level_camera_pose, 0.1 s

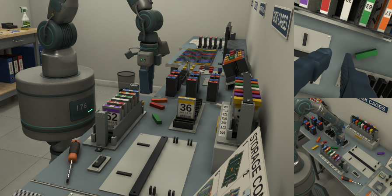R 10 331 1004, 0 100 -1, 30 1 95, 21. Base. Camera 1343, 1 34 94, 100 -2 0
R502583501500600499530501595021 B500500500

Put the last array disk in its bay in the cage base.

R516584506500600500530500595021
